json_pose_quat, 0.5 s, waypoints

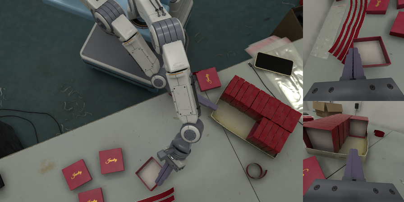R 527 590 33, 6 97 -22, 100 -6 0, 0. L 872 495 84, 73 -14 -67, -41 -87 -28, 1. Camera 884 481 1096, -26 -12 -96, -38 92 -1
{"right": {"position": [0.527, 0.590, 0.033], "rotation": [0.429, -0.570, -0.535, -0.453], "gripper": 0.000}, "left": {"position": [0.872, 0.495, 0.084], "rotation": [0.040, -0.877, 0.254, -0.407], "gripper": 0.001}}

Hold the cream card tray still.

{"right": {"position": [0.527, 0.589, 0.029], "rotation": [0.427, -0.572, -0.536, -0.451]}, "left": {"position": [0.794, 0.588, 0.121], "rotation": [0.240, -0.840, 0.427, -0.233], "gripper": 0.000}}
